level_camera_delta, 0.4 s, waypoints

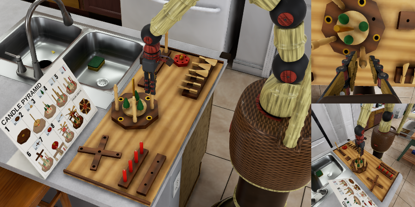R -18 1224 1338, 0 100 1, 33 -1 94, 28. Base. Camera 1385, 0 70 71, 100 0 0

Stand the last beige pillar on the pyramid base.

R501453511500500500506
